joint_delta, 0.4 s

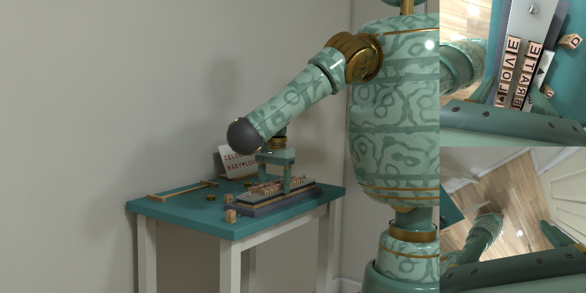R joints 41 88 -9 115 161 -150 89, 339 -458 342, 0 0 -100, 0 -100 0, 110. L joints 33 50 -55 128 91 -119 25, 324 220 49, 0 0 -100, 98 20 0, 74. Torso joints 349. Base. Camera -787 1314 438, 77 -62 -17, -62 -78 1

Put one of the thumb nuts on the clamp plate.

R501499499500501498502500 L550519498525573469563500 B500500500
